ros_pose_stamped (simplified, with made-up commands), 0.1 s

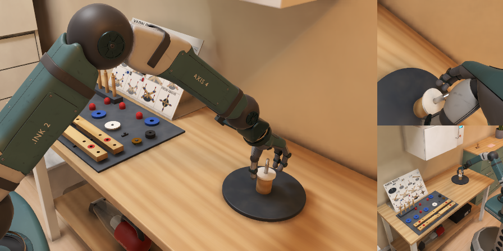R 701 2 75, 0 1 -100, 100 -3 0, 65, tips 15 7 125, 24 87 126, 7 87 126. Base. Camera 99 -555 655, 47 73 -49, 84 -54 1
pose: {position: {x: 0.7015, y: 0.0017, z: 0.0753}, orientation: {x: -0.718, y: -0.696, z: -0.004, w: 0.001}}
gripper: {position: 0.0646}
thumb: {thumb_x: 0.0149, thumb_y: 0.0071, thumb_z: 0.1246}
index: {index_x: 0.0241, index_y: 0.0866, index_z: 0.1258}
middle: {middle_x: 0.0066, middle_y: 0.0868, middle_z: 0.1256}
base: {forward: 0.0000, left: 0.0000, turn_left: 0.000}

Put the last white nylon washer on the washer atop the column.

pose: {position: {x: 0.7017, y: 0.0017, z: 0.1074}, orientation: {x: -0.719, y: -0.695, z: -0.004, w: 0.001}}
gripper: {position: 0.0647}
thumb: {thumb_x: 0.0150, thumb_y: 0.0066, thumb_z: 0.1246}
index: {index_x: 0.0241, index_y: 0.0869, index_z: 0.1259}
middle: {middle_x: 0.0065, middle_y: 0.0873, middle_z: 0.1257}
